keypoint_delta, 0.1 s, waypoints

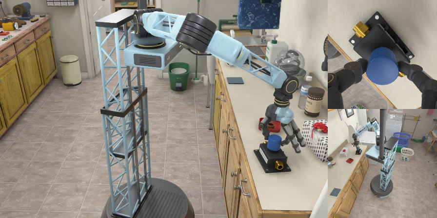R 488 840 1278, 0 100 1, 76 1 -65, 49, tips 0 -37 175, 30 112 167, 0 36 177, -30 114 165. Base. Camera 962, -1 47 88, 100 2 0

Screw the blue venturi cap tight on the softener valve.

R499501500543499509456499490t500520495i500487507m500468490r500487509 B500500500
